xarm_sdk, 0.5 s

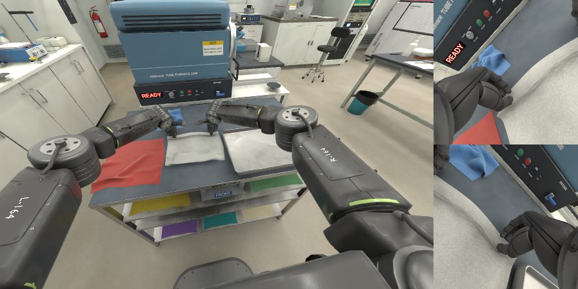R 696 -93 13, -4 0 -100, 100 1 -4, 14, tips 13 26 104, 18 51 105, 4 54 105, -10 54 103, -23 56 92. L 705 91 12, -4 0 -100, -100 2 4, 7, tips 13 -33 103, 17 -50 104, 3 -54 104, -11 -52 102, -23 -54 92. Base. Camera 132 -15 512, 68 -13 -72, -19 -98 0
right.set_servo_cartesian([696.4, -93.1, 12.8, -177.8, 0.0, 90.3])
right.set_gripper_position(148)
right.move_thumb(12.7, 26.0, 104.1)
right.move_index(17.5, 51.5, 105.1)
right.move_middle(3.6, 53.7, 104.8)
right.move_ring(-10.5, 53.9, 102.6)
right.move_little(-23.1, 55.7, 92.1)
left.set_servo_cartesian([705.5, 91.3, 12.0, 178.0, 0.1, -91.0])
left.set_gripper_position(75)
left.move_thumb(13.0, -32.6, 102.7)
left.move_index(17.4, -50.5, 104.3)
left.move_middle(3.0, -54.1, 104.3)
left.move_ring(-10.8, -52.4, 102.4)
left.move_little(-23.0, -54.1, 92.1)
base.move(0.0, 0.0, 0.0)

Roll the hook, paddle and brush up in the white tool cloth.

right.set_servo_cartesian([696.9, -93.1, 10.2, -177.6, 0.0, 90.3])
right.set_gripper_position(198)
right.move_thumb(12.7, 25.5, 104.2)
right.move_index(18.0, 59.9, 106.2)
right.move_middle(3.6, 53.8, 104.9)
right.move_ring(-10.4, 54.0, 102.5)
left.set_servo_cartesian([705.2, 91.8, 9.0, 177.7, 0.2, -91.0])
left.set_gripper_position(222)
left.move_thumb(12.6, -22.2, 104.6)
left.move_index(18.4, -57.9, 105.8)
left.move_middle(4.0, -53.4, 105.8)
left.move_ring(-10.8, -54.1, 102.4)
left.move_little(-23.1, -55.7, 92.1)
base.move(0.0, -0.2, 0.0)
